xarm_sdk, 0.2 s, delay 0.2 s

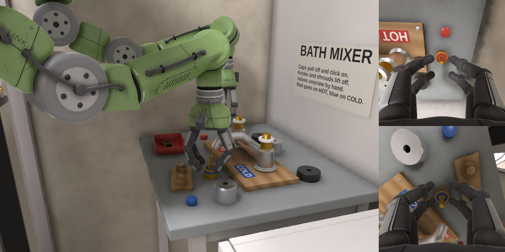R 380 -34 44, 0 0 -100, -87 50 0, 26, tips 18 -21 146, 18 21 147, -18 21 146, -18 -21 146. L 515 234 79, 0 0 -100, 0 100 0, 28, tips 18 22 146, 18 -22 146, -18 -22 146, -18 22 147. Base. Camera 178 -641 341, 24 92 -30, 97 -25 -2
right.set_servo_cartesian([380.1, -33.7, 44.3, 179.9, -0.1, -119.9])
right.set_gripper_position(174)
right.move_thumb(18.5, -21.0, 146.3)
right.move_index(18.4, 20.8, 146.6)
right.move_middle(-18.4, 21.2, 146.3)
right.move_ring(-18.4, -21.2, 146.4)
left.set_servo_cartesian([515.1, 234.4, 79.4, 179.8, -0.1, -179.9])
left.set_gripper_position(192)
left.move_thumb(18.2, 22.0, 146.2)
left.move_index(18.4, -22.4, 146.5)
left.move_middle(-18.4, -21.9, 146.3)
left.move_ring(-18.4, 22.1, 146.9)
base.move(0.0, 0.0, 0.0)

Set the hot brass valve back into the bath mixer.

right.set_servo_cartesian([389.7, -18.0, 28.6, 179.9, -0.1, -119.9])
right.set_gripper_position(175)
right.move_thumb(18.5, -20.9, 146.2)
right.move_index(18.4, 20.6, 146.8)
right.move_middle(-18.4, 21.6, 146.2)
right.move_ring(-18.4, -21.6, 146.3)
left.set_servo_cartesian([515.5, 233.5, 29.7, 179.8, 0.0, -179.9])
left.set_gripper_position(191)
left.move_thumb(18.4, 22.5, 146.3)
left.move_index(18.4, -22.2, 146.5)
left.move_middle(-18.4, -22.5, 146.3)
left.move_ring(-18.4, 21.9, 146.8)
